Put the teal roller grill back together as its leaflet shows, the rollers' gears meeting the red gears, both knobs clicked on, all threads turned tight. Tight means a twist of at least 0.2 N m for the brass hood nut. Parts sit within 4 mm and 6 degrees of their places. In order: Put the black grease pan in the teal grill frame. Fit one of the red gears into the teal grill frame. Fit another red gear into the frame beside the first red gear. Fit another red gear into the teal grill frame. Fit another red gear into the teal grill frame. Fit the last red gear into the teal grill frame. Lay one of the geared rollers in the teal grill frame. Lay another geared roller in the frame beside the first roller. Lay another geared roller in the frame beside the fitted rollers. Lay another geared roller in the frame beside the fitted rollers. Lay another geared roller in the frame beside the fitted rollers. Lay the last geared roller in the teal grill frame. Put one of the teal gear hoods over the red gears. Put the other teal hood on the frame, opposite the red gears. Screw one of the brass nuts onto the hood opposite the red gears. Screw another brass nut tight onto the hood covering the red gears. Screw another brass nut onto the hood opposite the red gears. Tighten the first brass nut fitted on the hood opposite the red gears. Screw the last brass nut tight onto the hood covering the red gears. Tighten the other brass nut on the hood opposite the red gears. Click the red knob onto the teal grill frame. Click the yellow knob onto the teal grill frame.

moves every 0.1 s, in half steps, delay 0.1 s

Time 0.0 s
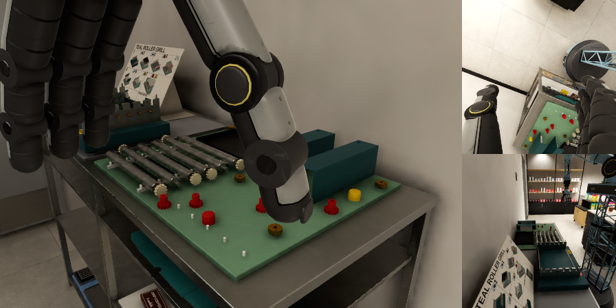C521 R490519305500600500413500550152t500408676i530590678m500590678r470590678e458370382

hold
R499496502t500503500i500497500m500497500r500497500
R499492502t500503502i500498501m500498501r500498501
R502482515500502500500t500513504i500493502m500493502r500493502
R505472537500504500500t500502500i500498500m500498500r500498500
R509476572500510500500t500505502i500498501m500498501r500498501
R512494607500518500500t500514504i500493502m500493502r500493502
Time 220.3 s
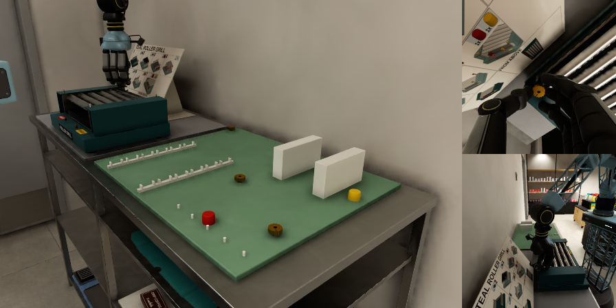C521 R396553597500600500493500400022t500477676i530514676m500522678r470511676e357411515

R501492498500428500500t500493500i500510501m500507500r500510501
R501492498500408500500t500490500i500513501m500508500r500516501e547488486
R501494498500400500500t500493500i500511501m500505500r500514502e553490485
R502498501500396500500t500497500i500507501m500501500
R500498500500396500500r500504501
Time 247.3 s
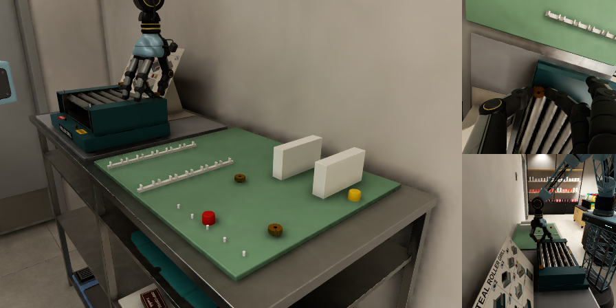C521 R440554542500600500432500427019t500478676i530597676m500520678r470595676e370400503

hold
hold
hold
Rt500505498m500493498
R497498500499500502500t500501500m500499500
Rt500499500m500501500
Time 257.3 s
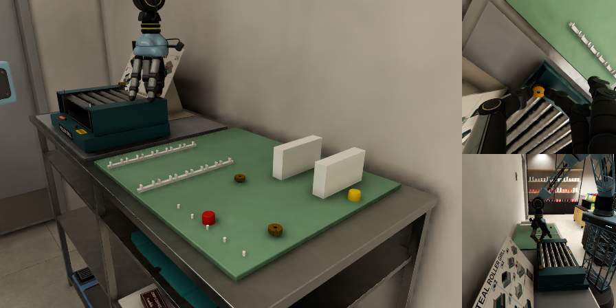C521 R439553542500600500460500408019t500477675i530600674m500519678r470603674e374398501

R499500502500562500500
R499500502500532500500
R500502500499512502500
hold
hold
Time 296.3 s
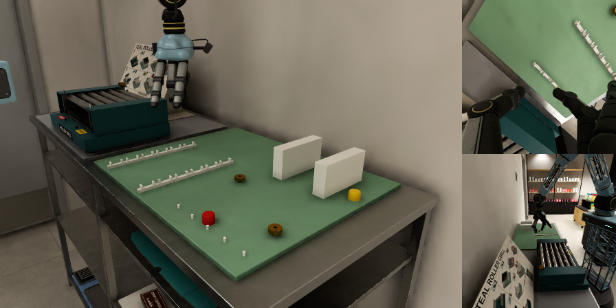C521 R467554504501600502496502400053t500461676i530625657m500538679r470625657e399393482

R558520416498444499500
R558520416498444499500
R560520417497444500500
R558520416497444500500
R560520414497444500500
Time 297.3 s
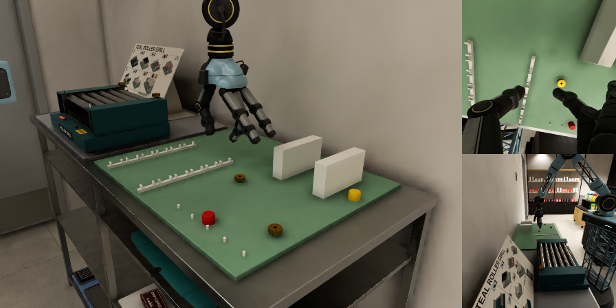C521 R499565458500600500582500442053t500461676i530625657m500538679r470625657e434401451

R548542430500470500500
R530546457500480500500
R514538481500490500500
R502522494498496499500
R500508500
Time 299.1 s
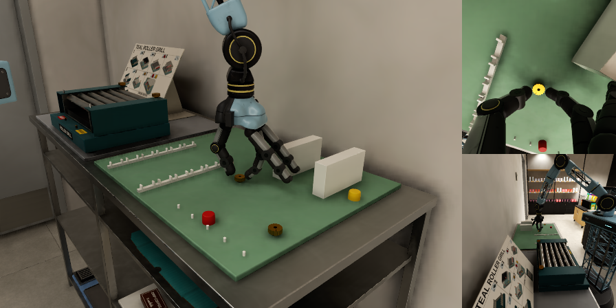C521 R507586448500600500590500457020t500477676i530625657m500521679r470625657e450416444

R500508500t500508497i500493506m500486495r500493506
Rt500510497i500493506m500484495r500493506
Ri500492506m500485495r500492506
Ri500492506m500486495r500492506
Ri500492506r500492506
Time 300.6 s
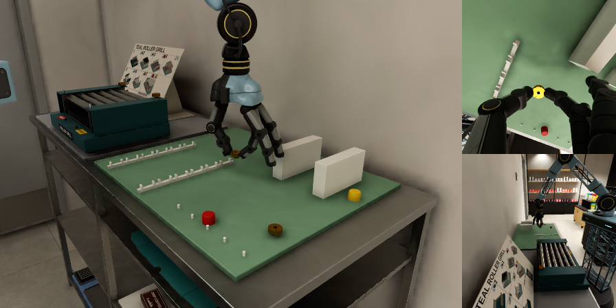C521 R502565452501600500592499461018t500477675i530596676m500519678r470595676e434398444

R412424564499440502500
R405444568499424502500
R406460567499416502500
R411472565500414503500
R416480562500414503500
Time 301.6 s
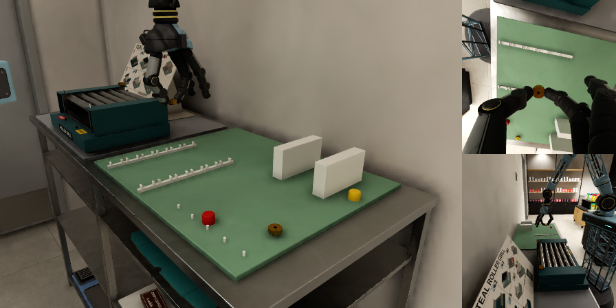C521 R459545483501600499555500583018t500477675i530595676m500519678r470595676e407380442

R434494548502414501500
R432496550502414501500
R434496548502414501500
R435496547499416502500
R435496547499416502500
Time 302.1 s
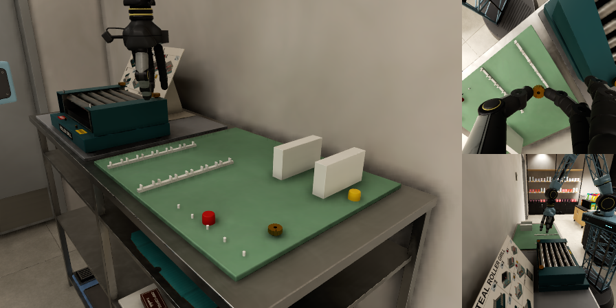C521 R442544495501600500481500598018t500477675i530595676m500519678r470595676e404379441

R435498549502414501500
R436498548502414501500
R436498545500416503500
R435498547499416502500
R436498548500414500500e519510509
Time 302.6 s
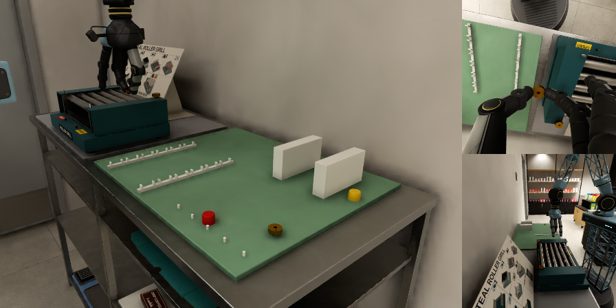C521 R425543507500600500418500557018t500477675i530595676m500519678r470595676e404380444

R436498548502414501500e523512510
R435498547500414503500e523514513
R434500548500416503500e524516518
R432500550500416500500e526520522
R432498550500414500500e527522527
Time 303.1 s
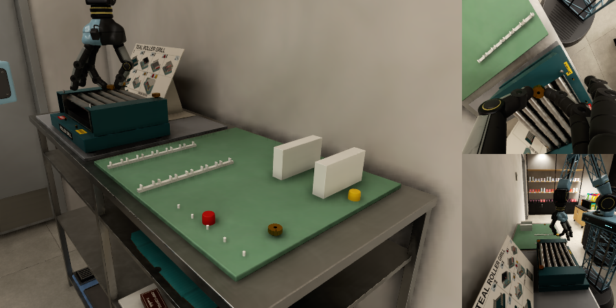C521 R408543520500600500401500483018t500477675i530595676m500519678r470595676e410384448

R431496551502414501500
R428496554502416501500
R425496554502416501500
R421496556500414503500
R420496557499414502500
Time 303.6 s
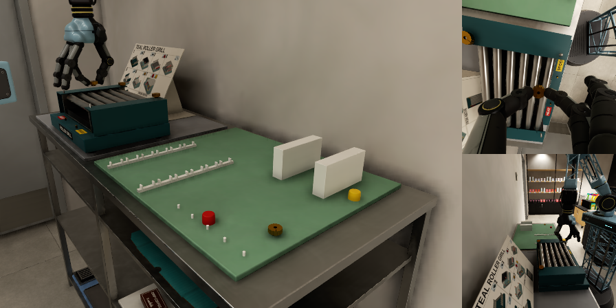C521 R389542533500600500442500419018t500477675i530595676m500519678r470595676e418391458

R416496562500416500500
R409494567502416501500
R401494570502418501500
R398496573502422501500
R404506570500438500500
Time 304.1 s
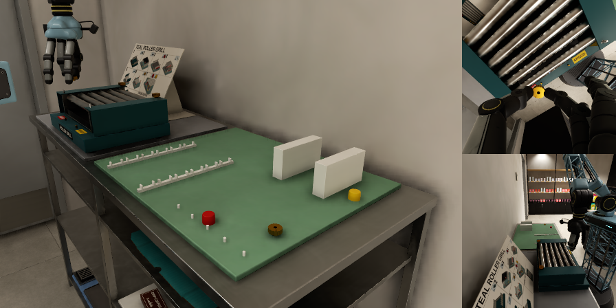C521 R366540550500600500514500401018t500477675i530595676m500519678r470595676e422404478

R419520559500456500500e487554587
R447534539502476501500e490544566
R473538522502490501500e494532543
R491528508503498500500e497516521
R496514502e499506507
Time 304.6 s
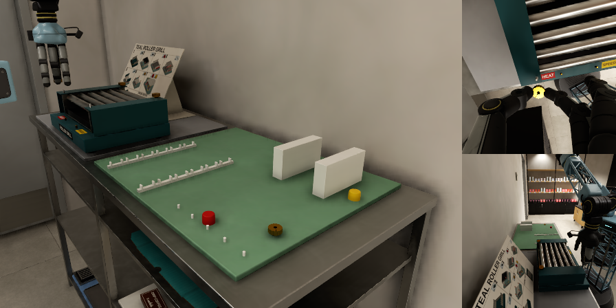C521 R351547561500600499541499409018t500477675i530595676m500519678r470595676e419414493

hold
R501500498
hold
hold
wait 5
R504500501
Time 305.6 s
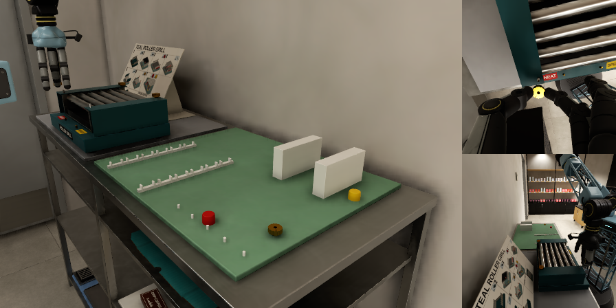C521 R351548561500600500541500409018t500477675i530595676m500519678r470595676e419414493

R507502504
R513506506
R519508509
R515508508
R507506504
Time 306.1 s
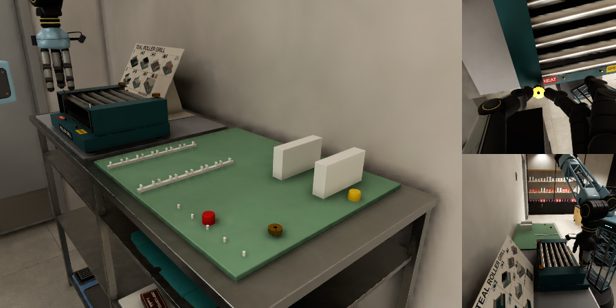C521 R354550563500600500541500409018t500477675i530595676m500519678r470595676e421416494

R500508500
R500510500m500487496
R500512500
R500512500
R500510500
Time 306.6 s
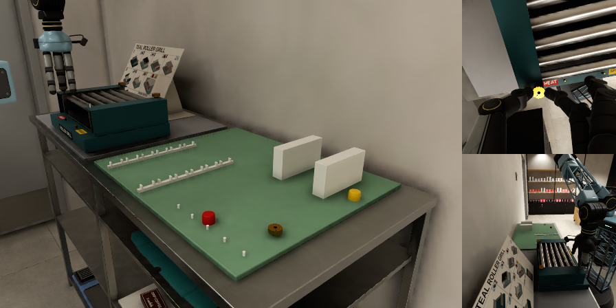C521 R354552563500600500541500409019t500478675i530595676m500520678r470595676e421417495

R500508500
hold
hold
R501500498500506500500
R501500498500516500500
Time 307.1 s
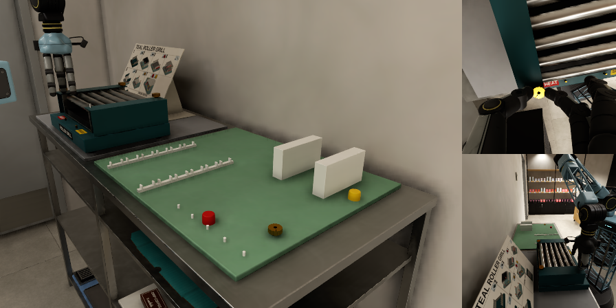C521 R354553563500600500540500408018t500478675i530595676m500520678r470595676e420417495

R501500498500540500500
R500500500500564500500
R498500499500584500500
R498500499500592500500
R498500499500596500500e456468499
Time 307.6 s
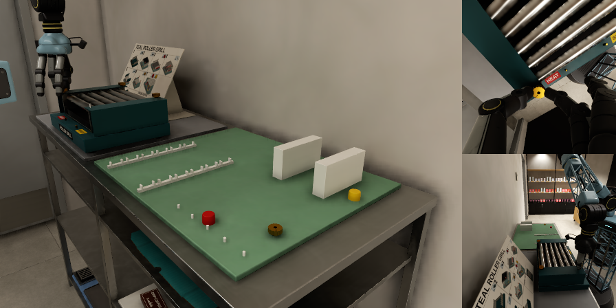C521 R354553563500600500483500401018t500477676i530595676m500519678r470595676e412411495

R500500500500598500500
R500500500500598500500
R497500500501600498500
R499500502501600498500
R500500500500602500500
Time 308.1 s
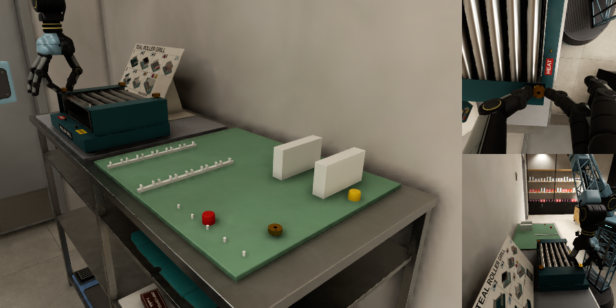C521 R354553563500600500413500451018t500477676i530595676m500519678r470595676e399402495

R500500500500602500500
R499500502500602500500
R499500502500604500500
R499500502500606500500
R499500502501606498500e452484500
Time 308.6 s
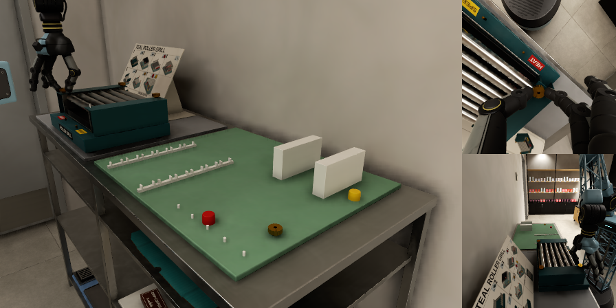C521 R354553563500600500409500541018t500477676i530595676m500519678r470595676e385396495

R500500503501606498500
R502500501500606500500
R502500501500606500500
R500500500501608498500
R500498500501608498500
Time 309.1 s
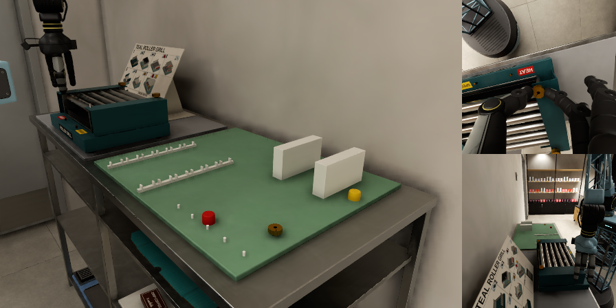C521 R354553564500600500481500598018t500477676i530595676m500519678r470595676e372393495

R500500500500608500500
R502500501500608500500
R500498500500608500500
R500498500501608498500
R500500500501606498500
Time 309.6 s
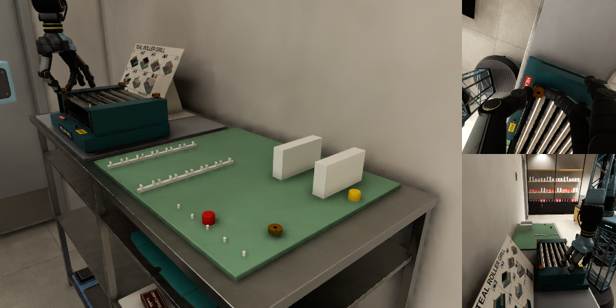C521 R354553564500600500571500571018t500477676i530595676m500519678r470595676e359391494

R501500498501606498500
R501500498500608500500
R501500498500608500500
R498500499500608500500
R498500499500608500500
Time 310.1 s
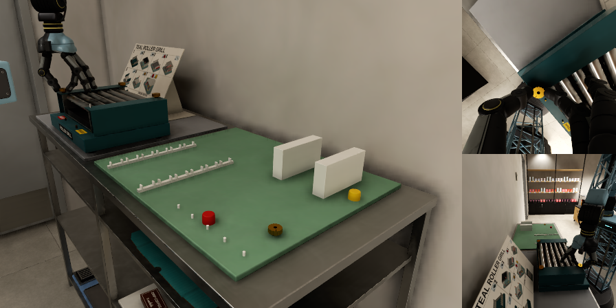C521 R354553563500600500598500482018t500477676i530595676m500519678r470595676e347391494

R498500499500608500500
R498500499498608499500
R498498499498608499500
R498500499501606498500
R497500497501600498500e456508499
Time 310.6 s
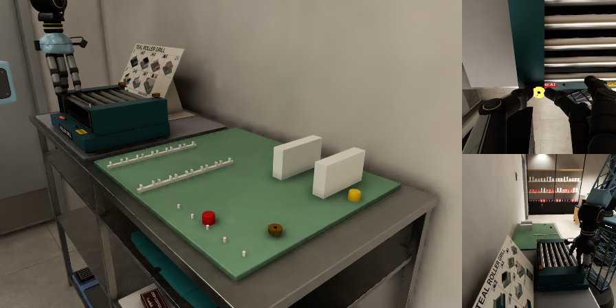C521 R354554563500600500540500408018t500478676i530595676m500520679r470595676e333393494

R498498499500588500500
R498500499500560500500
R498500499500532500500
hold
hold
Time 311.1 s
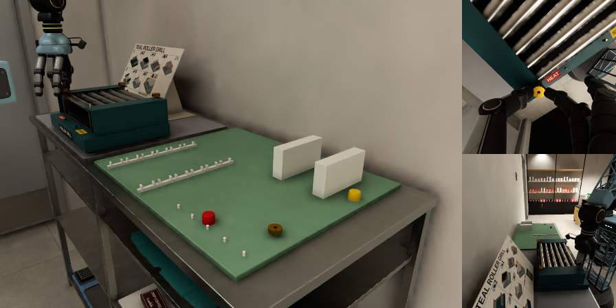C521 R354554563500600500493500400018t500478676i530595676m500520679r470595676e328395494

hold
R498498499t500505498m500493497
Rt500501500m500499500
R498498499500500500500t500499500m500501500
R498498499500498500500
R498498499500492500500t500499500m500501500
R501498498500482500500t500499500m500501500
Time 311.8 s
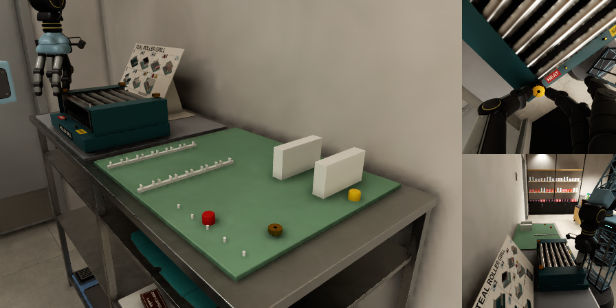C521 R354553563500600500496500400022t500476676i530595676m500521679r470595676e328394494

R501496498500454500500t500495500i500502499m500505500r500502499
R503492500500424500500t500491499i500515492m500508499r500515492
R503492500500404500500t500491499i500520488r500517491
R503494500500396500500t500496500i500520487r500516490
R502498501500392500500t500500501i500516489r500515489
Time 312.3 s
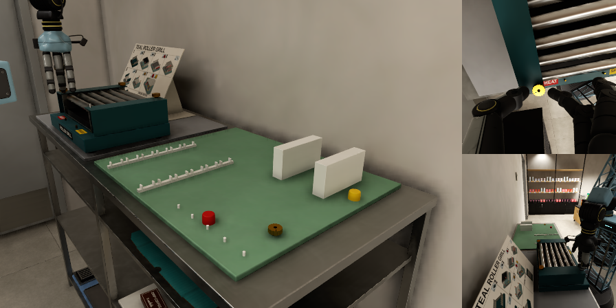C521 R354552563500600500558500419038t500467675i530612666m500529678r470610668e336392493

R502498501500390500500t500501500i500511492r500513490
R502498501500390500500t500501500i500507494r500509493
R500500500500392500500r500505496
R500500500499392502500i500501499r500503498
R502500501499392502500i500505496
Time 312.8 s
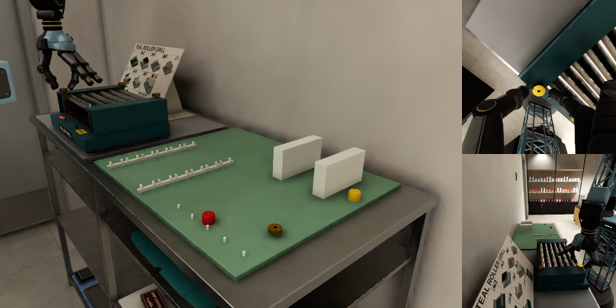C521 R354552563500600500600500504038t500468676i530620661m500529678r470624657e349390493

R502500501500392500500i500505496
R500500500500392500500i500503497
R498500499500392500500
R502500501499392502500e557502499
R500500500499392502500i500503497
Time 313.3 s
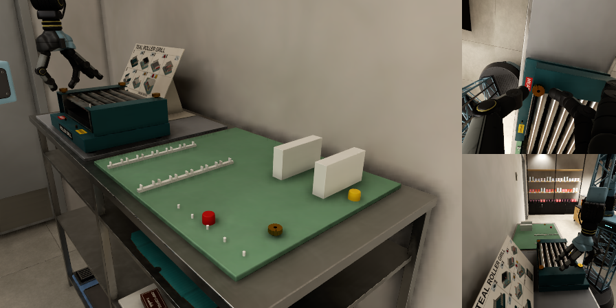C521 R354552564500600500553500585038t500468676i530622659m500529678r470625657e361391493

R500500500500392500500
R497500500500392500500
R500500500500392500500
R502500501499392502500
R501500498499394502500
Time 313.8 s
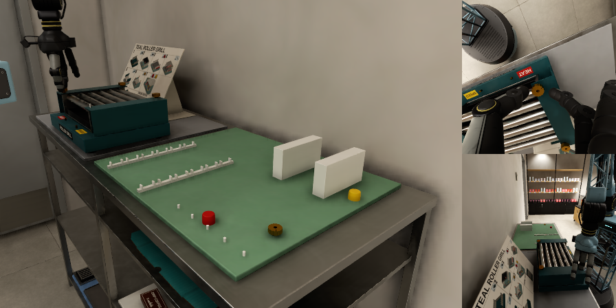C521 R354552564500600500459500591038t500468676i530622659m500529678r470625657e374392493

R498500499500394500500e558514501
R498500499500394500500
R501500498500394500500
R501500498499394502500
R498500499499394502500
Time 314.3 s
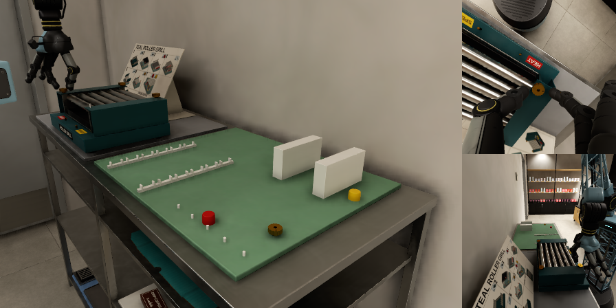C521 R353552563500600500402500518038t500468676i530622659m500529678r470625657e388397493

R500500500500396500500
R501500498500398500500
R501500498500398500500
R501502498500398500500
R501502498500400500500
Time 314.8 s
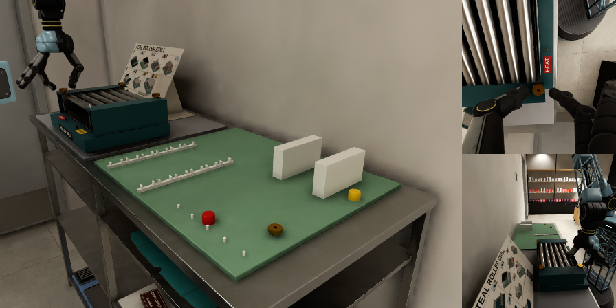C521 R354552563500600500427500432038t500468676i530622659m500529678r470625657e402403494

R501500498498400499500e557536502
R500500500500402500500
R502502501500402500500
R500504500500404500500
R500506500500410500500
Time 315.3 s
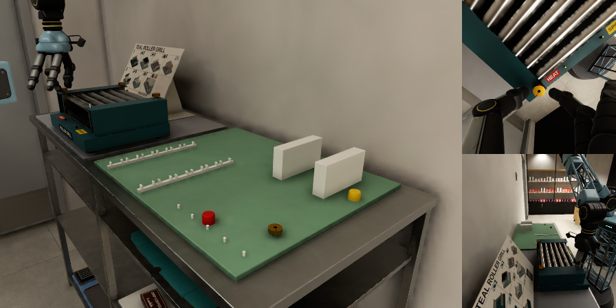C521 R354552563500600500507500400038t500468676i530622659m500529678r470625657e415412494

R500508500500420500500
R503506500500446500500
R500504500500472500500
R498500499500490500500
hold
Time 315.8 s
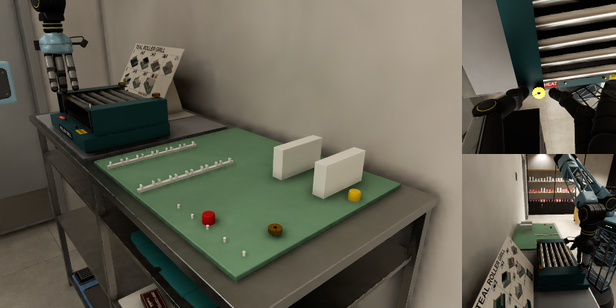C521 R354553563500600500548500412038t500468676i530622659m500529678r470625657e420417495

hold
R500500500500500500500
Rt500502500i500502498m500498500
Rt500505500m500495500
hold
Rt500505500i500503497m500495500
Rt500505500m500495500
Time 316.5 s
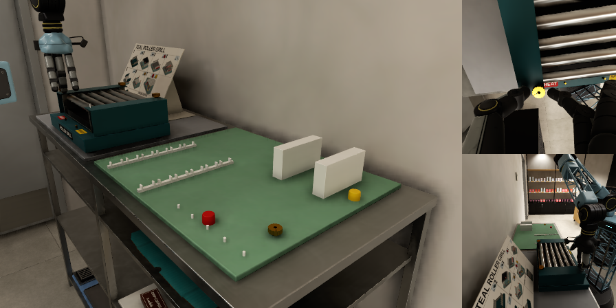C521 R354553563500600500548500412029t500472676i530621660m500525678r470625657e420417495

Rt500505500m500495500
Rt500505500m500495500
Rt500500501m500499500
Rt500503499i500503497m500495498r500499501
Rt500507497i500499500m500489496r500496504
Rt500510496i500495504m500485494r500491507
